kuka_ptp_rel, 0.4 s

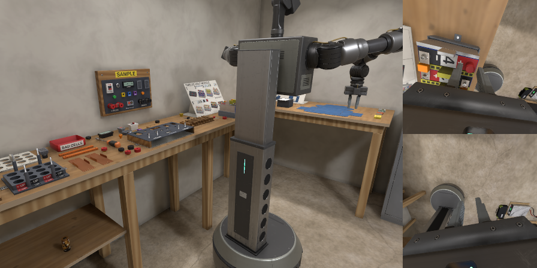R joints 106 39 -118 109 -69 6 -44, 501 -290 1032, 0 0 -100, 38 -92 0, 27. L joints 97 51 -118 68 -71 13 -66, 557 527 988, 0 -1 -100, 10 -99 1, 34. Torso joints 839. Base. Camera -1166 -673 1321, 67 68 -30, 71 -71 0

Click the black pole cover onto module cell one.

R: PTP_REL {A1 -0.06, A2 -0.18, A3 0.00, A4 -0.23, A5 0.00, A6 0.07, A7 -0.04}
L: PTP_REL {A1 4.91, A2 1.40, A3 -1.89, A4 1.39, A5 -2.48, A6 1.52, A7 28.44}
L: GRIP(36.7)
